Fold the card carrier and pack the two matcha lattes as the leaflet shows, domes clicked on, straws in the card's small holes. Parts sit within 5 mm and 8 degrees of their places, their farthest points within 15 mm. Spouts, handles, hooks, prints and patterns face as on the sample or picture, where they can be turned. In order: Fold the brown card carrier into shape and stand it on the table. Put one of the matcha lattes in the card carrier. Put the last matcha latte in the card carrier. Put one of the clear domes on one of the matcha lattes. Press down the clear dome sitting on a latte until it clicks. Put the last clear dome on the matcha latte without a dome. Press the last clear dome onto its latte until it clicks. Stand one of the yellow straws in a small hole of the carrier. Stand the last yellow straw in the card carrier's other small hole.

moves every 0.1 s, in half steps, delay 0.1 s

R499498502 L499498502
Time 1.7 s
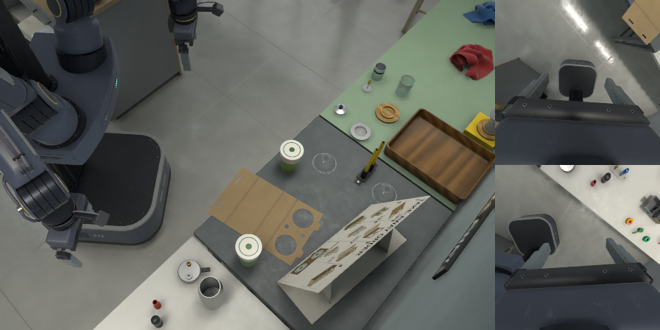C561 R408738335500600500494500400110e360647387 L459730471500600500494500400110e401649519

B501502498
B505506491
L498500503 B511513482
B516519473
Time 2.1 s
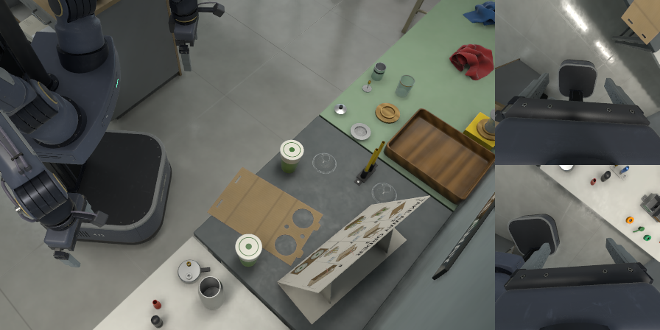C561 R407738335500600500493500400110e360647388 L460730470500600500492500400110e403649519

B521526465
B526531457
B530535450
B534539444
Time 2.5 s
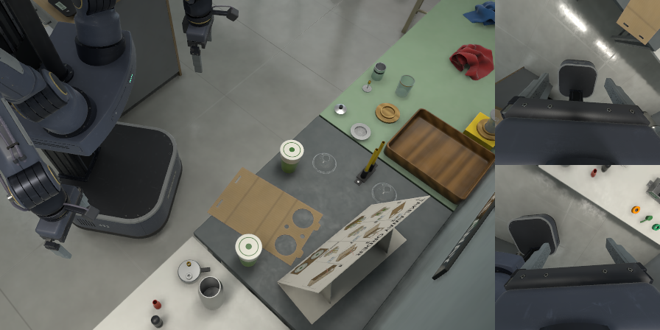C561 R402738340500600500481500402110e361647397 L470730469500600500481500402110e417649523

B538543438
B542547432
B545550428
B547553424
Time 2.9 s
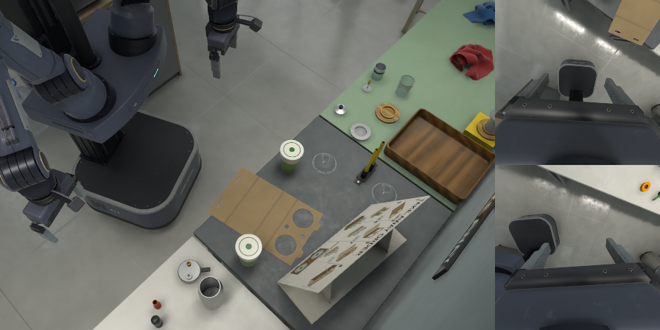C561 R395738350500600500463500407110e365647412 L486730462500600500462500407110e443649526

R500498503 B548553423
B548553422
B549554421
B548553424
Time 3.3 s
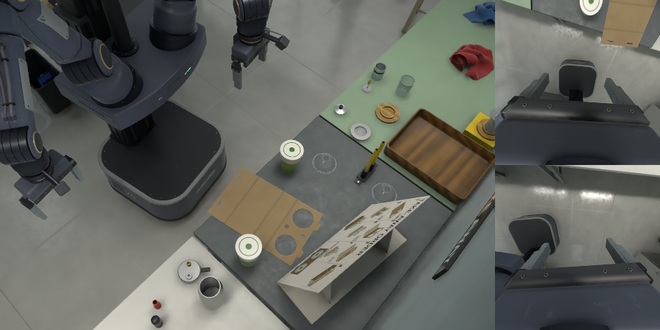C561 R389738363500600500443500418110e374647430 L504730451500600500442500418110e476649523

B546551427
B543548431
B541546433
B536542440
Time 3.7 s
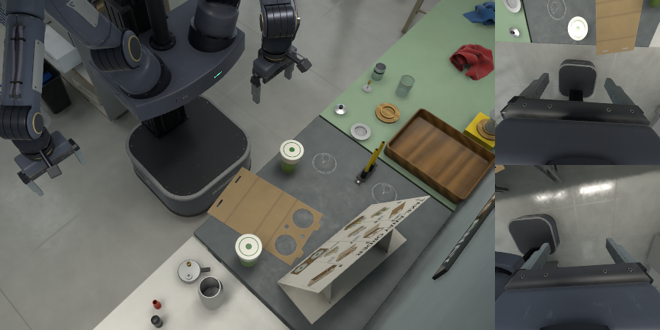C561 R387738376500600500427500432110e387647445 L518731438500600500426500433110e507649513

B533538445
B528533453
B524528460
B519523468
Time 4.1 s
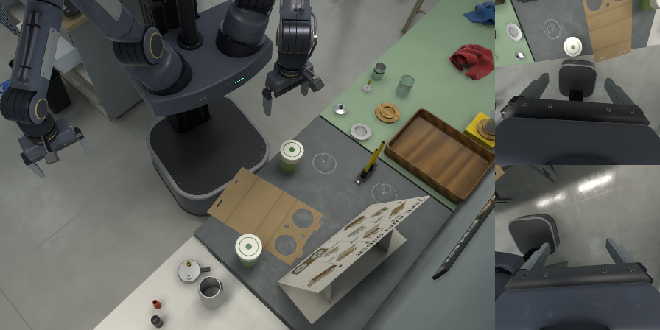C561 R386738385500600500417500444110e398647454 L526731426500600500417500445110e527649502

B514516477
B508510486
hold
hold
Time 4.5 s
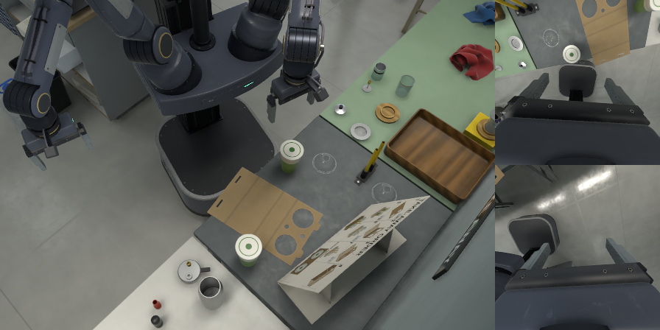C561 R387738389500600500414500450110e404646458 L528731421500600500413500450110e536649496

hold
hold
hold
hold
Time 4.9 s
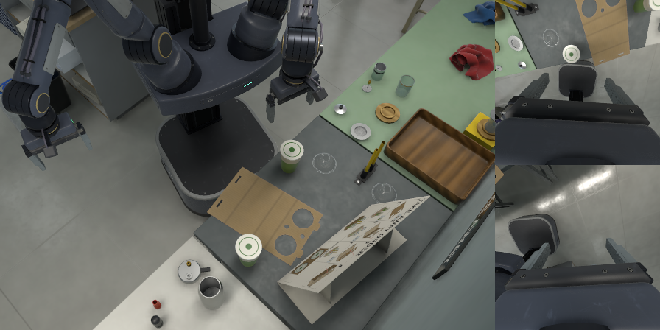C561 R386738389500600500414500449110e404647458 L528730421500600500413500450110e536649496

hold
R520512510503502492460 L500498503500480500460
R544530518506504482460 L500498503500456500460
R567548524510504473460 L500500503500430500460
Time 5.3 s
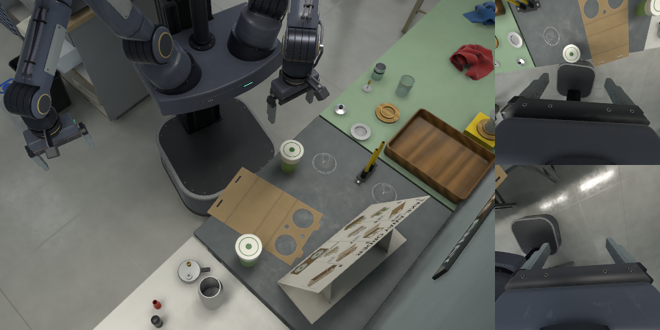C561 R389740390504600502413504450110e404647457 L528730421500600500419500442110e536649496

R579556531514504468460 L500500503500414500500
R588560532513506465460 L500500503498404499460
R590560533513506465460 L500498503498402499463
R588558532513506465460 L500498503500402500500
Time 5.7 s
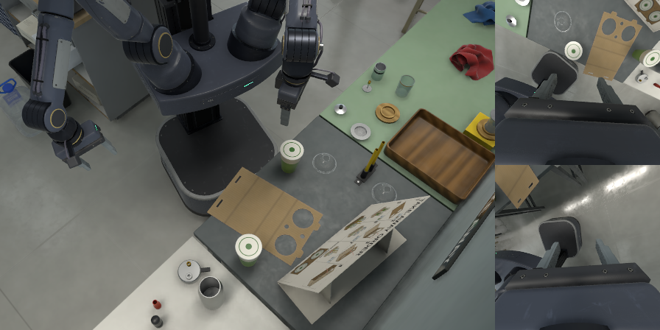C561 R406752395527596510415529455070e402649452 L528731421500600500470500405072e532648496

R586556531514506463500 L502498501500402500500
R586558531513508462500 L500498503500402500500
R586558531513508462500 L500498503500402500500
R586556531513506465500 L500500503500402500500
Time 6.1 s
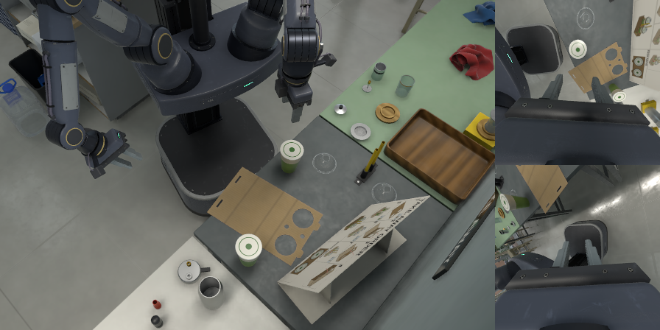C561 R425765402552583518425555463030e399654441 L528730421500600501540500408056e527647495

R586556531513506465500 L500500503498402499500
R585554530513506465500 L500498503498404499500
R585554530512506464500 L500498503500406500500
R583554529513506465500 L500498503500424500500
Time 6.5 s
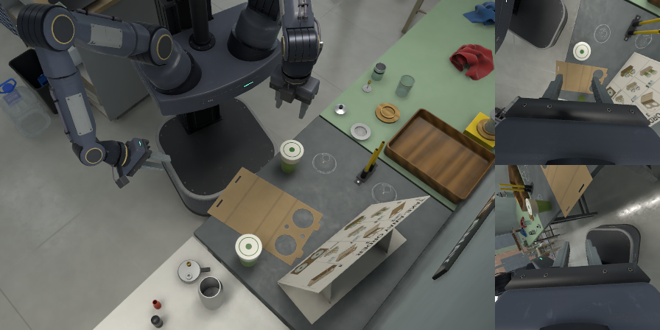C561 R443778408573565523441576473030e393666427 L528730421500600500591500458056e521647495

R583554529513506465500 L503498502499444502500
R585556530513508465500 L513498502491462508500
R583554529513508465500 L526496499484476515500
R583552529513506465500 L533492499480482520500
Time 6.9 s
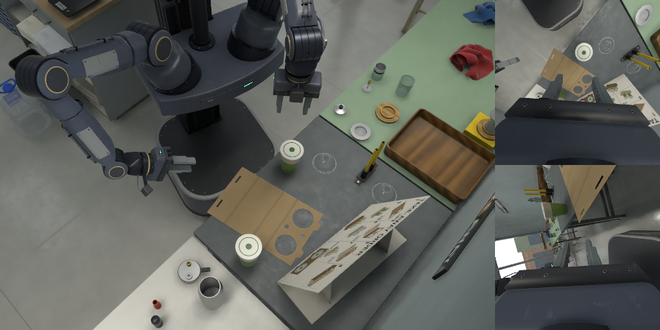C561 R461790414588541524462591484030e386689412 L530730421496600496600503495056e519646496

R583556529512506464500 L534492498478482523500
R582556528513506465500 L534494495477482525500
R579554528512506467500 L532494494478482526500
R568544525511506471500 L526496495482484521500
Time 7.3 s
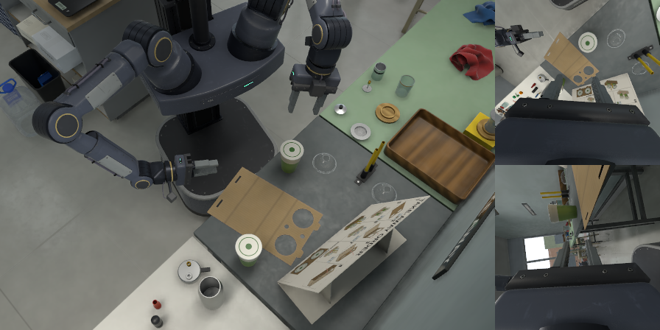C561 R479802419596514523487599495030e383722405 L537729420481596479598521507056e528645502

R550534519508506479500 L520496497487488515500
R526516512 L509498502494494508500
R509504504 L503498502
R500500500500500500500
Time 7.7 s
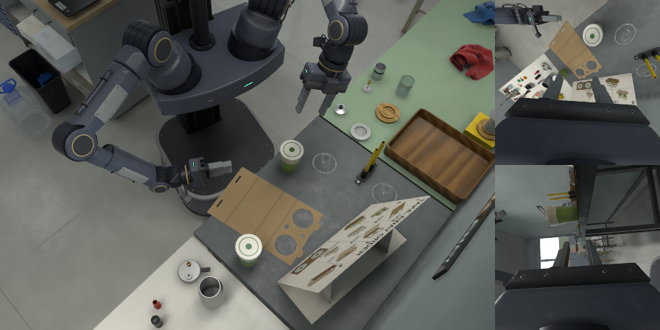C561 R488808422598500520500600500030e386744405 L540729419473592470594531512056e533645505

R499500502
hold
hold
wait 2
R500496503 L499498504
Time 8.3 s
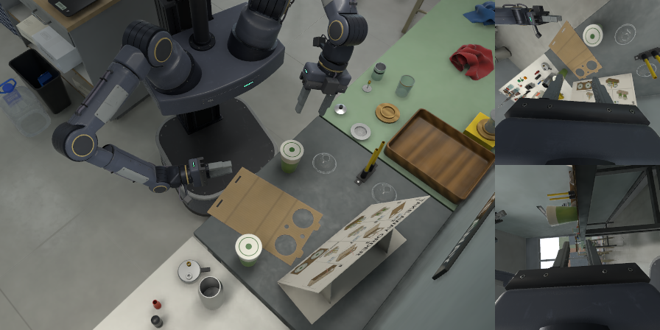C561 R488808422598500521500600500030e386744405 L540729419473592470594531512056e533645505

hold
hold
hold
R515502496500500500490 L508500499495498506500
R530506492 L514500495491494513500
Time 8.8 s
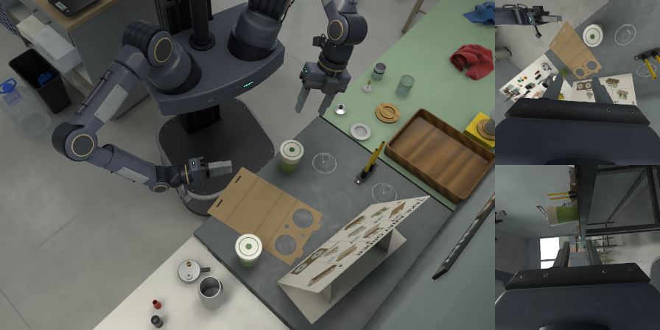C561 R488808422598500521500600500030e386744405 L540729419474592470594531512056e533645505

R538506493 L516500495489492515500
R535506493 L514500495489492515500
R521502495
R507500500 L503498502498498503500
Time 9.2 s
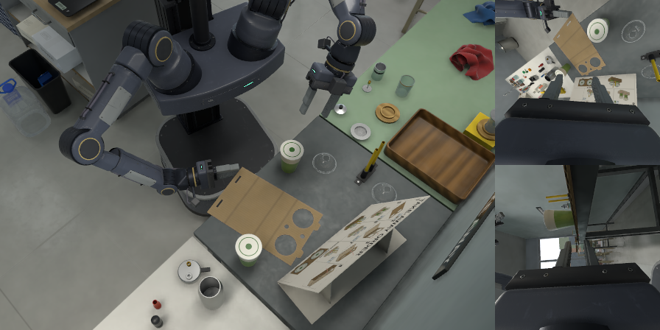C561 R495809420598500521500600500020e391747403 L543729417466587463590541514056e536645506

L499498502
R500500503499500502480
hold
hold
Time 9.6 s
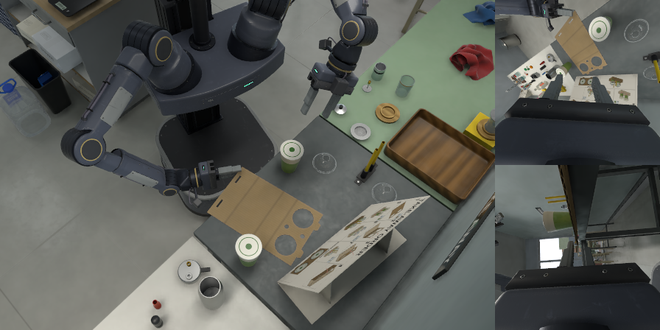C561 R496809420598500521500600500006e391747403 L543729417465586462589542514056e537646506

hold
R499498502 L500498503
hold
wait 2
R502488501 L506500499495496506500
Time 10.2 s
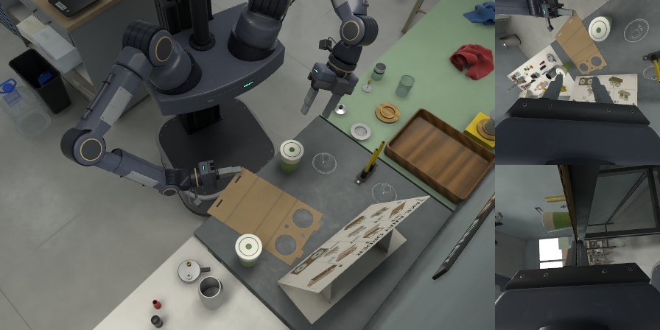C561 R496809420598500521500600500001e391747403 L543729417465586462589542514056e537646506

R502472501 L511500495492490514500
R502454501 L517504490489486522500
R502440501 L521508485485486527500
R502430501501502498500 L523512479482486531500
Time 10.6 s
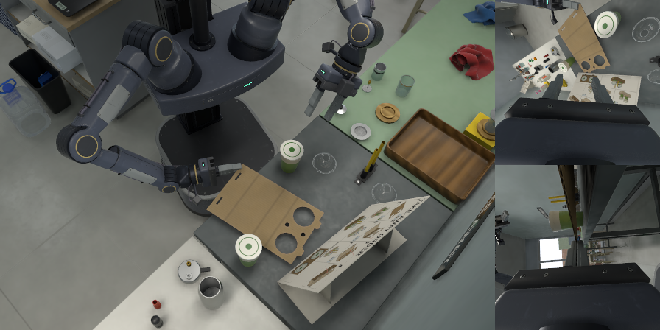C561 R496802420598501521499600500001e390743403 L545730415459579454583553518056e539646506

R503426502 L519514477484486533500
R506426502498504499500 L517516477484486533500
R509424502498504499500 L515520473482486534500
R510426500498506499500 L513522472484488535500
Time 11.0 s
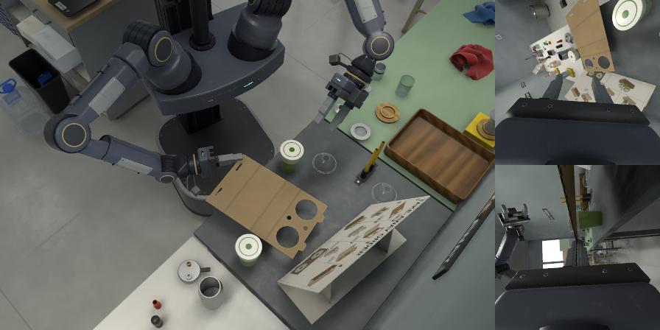C561 R497787420598500518500600500001e386732403 L549733410447561441565574517056e548651501

R512424501500506500500 L512526469487490535500
R513424502501508498500 L509528467487490535500
R514426501501508498500 L508530466486490537500
R513426499498508499500 L506534465486492537500
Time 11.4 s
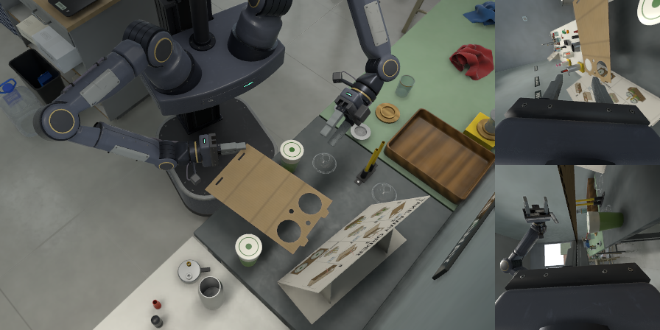C561 R500771420599500513500600501001e382723405 L552739402439539431542590513056e557659492

R512428501498506499500 L504536464487494535500
R509428502498506499500 L504538461487496535500
R506432502 L504536461487496538500
R502448501500502500500 L504534468488496533500
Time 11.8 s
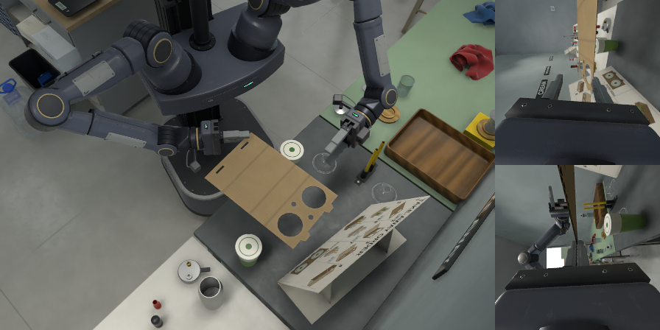C561 R502756420600500509500600500001e378715409 L553747394434515426517598506056e568674482

R502464501 L503530472490496527500
R500482503 L502516484494498515500
L501504496498500506500
R499498502 L499498502
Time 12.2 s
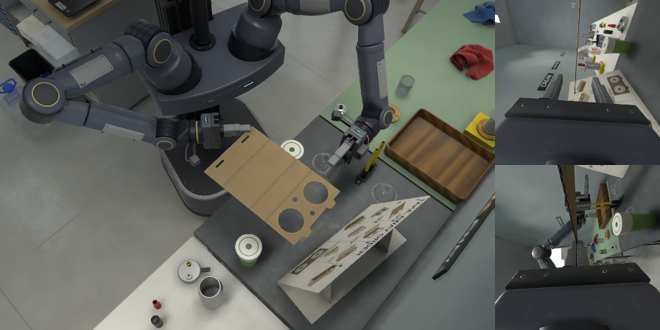C561 R502750420600500508500600500001e377708411 L553752389434500424500600500056e574688476

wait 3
L499498502
hold
hold
L499498502
hold
hold
L493496492500500500468
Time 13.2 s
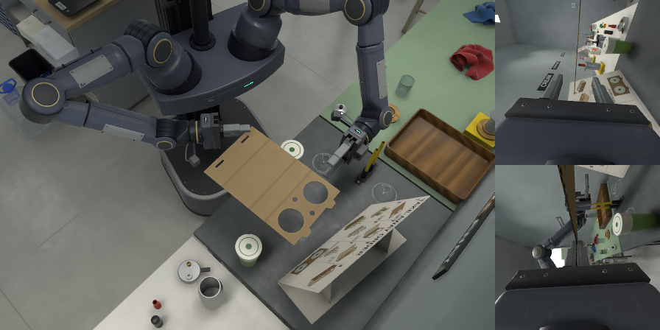C561 R502750420600500508500600500001e377708411 L553752389434500424500600500056e574689475

L484496481502500501500e487502483
L476496472e481502479
L472496470502500501500
L474496471
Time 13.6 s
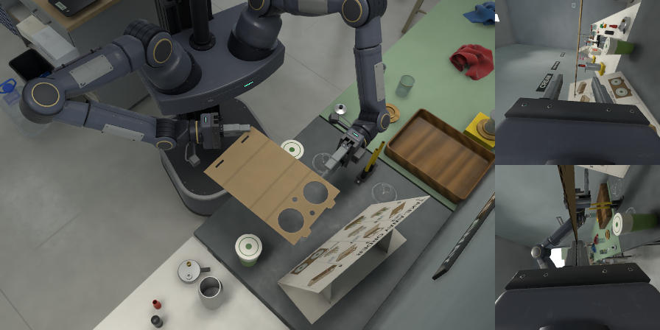C561 R502750420600500508500600500001e377708411 L550752385434500425499600501050e572689473

L479496477502500501500
L488498489
hold
hold
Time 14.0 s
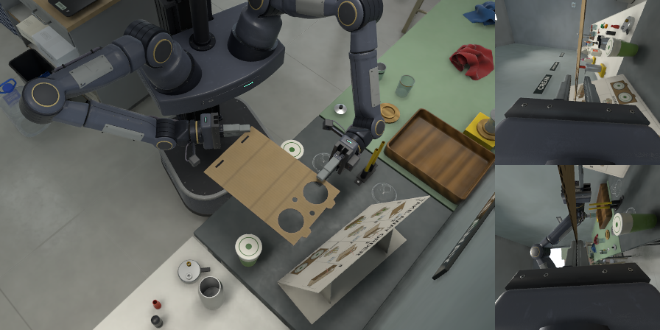C561 R502750420600500508500600500001e377708411 L546751380434501425498600502024e569689470

L500498503500500500476
hold
hold
hold
hold
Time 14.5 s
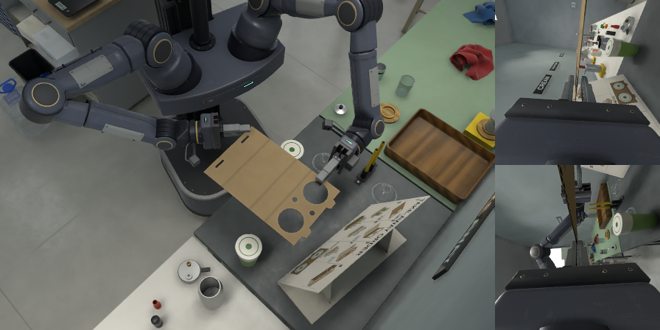C561 R502750420600500508500600500001e377708411 L546751380434501425498600502006e569689470

hold
hold
hold
R499496502502500501500 L499490502492500494500
R500494503504500505500 L499482502485500484500
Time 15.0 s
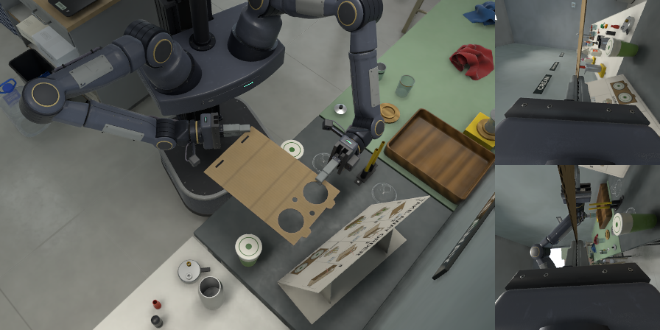C561 R502750420600500508500600500001e377708411 L546751380434501425499600502001e569689470

R500492503508500509500 L500478503479500477500
R500490503510500510500 L498478503477500473500
R502490501511500513500 L498478503476500472500
R502490501511500513500 L496478505474500471500
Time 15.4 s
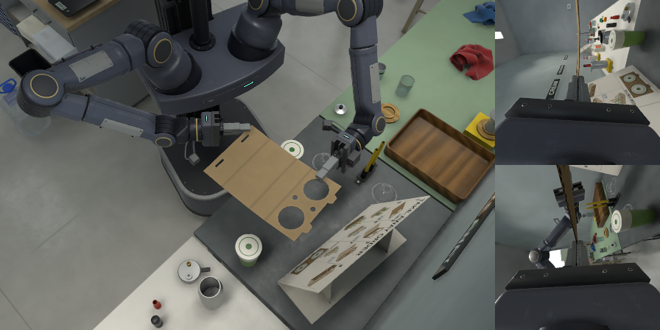C561 R502748420599506508493600506001e378703412 L546747380434500425516598487001e569687472

R502492501508500509500 L495478506474500471500
R500494503505500506500 L492476507474500471500
R499496502504500505500 L491476508474500471500
L491476508474500471500e489480505
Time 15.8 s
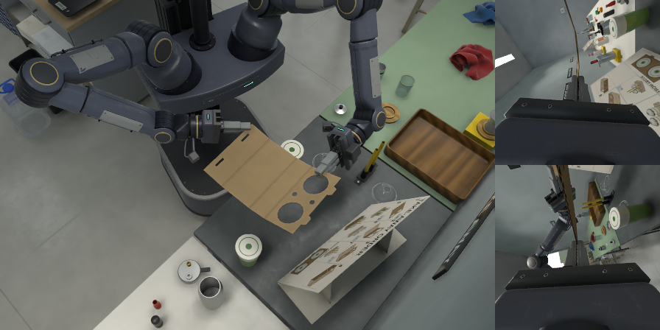C561 R502747420599512509487598512001e380695413 L545742381434500425536588469001e568683474

R502498501502500501500 L490476510476500472500
L487474511474500471500
L486478512476502472500
L485478514476502472500
